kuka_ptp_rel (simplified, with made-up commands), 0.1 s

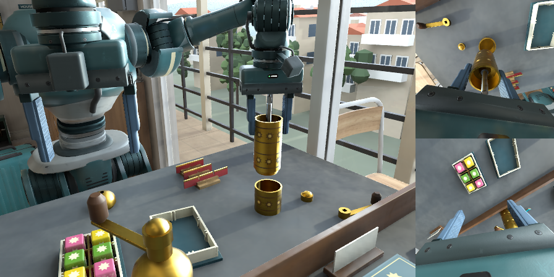R joints 117 27 -106 84 -67 90 -99, 502 -122 240, 1 0 -100, 45 89 0, 92. L joints 116 47 -113 100 -73 84 13, 464 229 170, -1 0 -100, -59 -81 0, 55. Torso joints 389. Base. Camera 879 -215 382, -76 54 -36, 59 80 -4

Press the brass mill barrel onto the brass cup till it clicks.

R: PTP_REL {A1 0.03, A2 0.01, A3 0.01, A4 0.05, A5 0.01, A6 0.00, A7 0.04}
L: PTP_REL {A1 -0.87, A2 -1.38, A3 0.13, A4 -1.63, A5 -0.10, A6 -0.41, A7 -0.25}
L: GRIP(42.0)
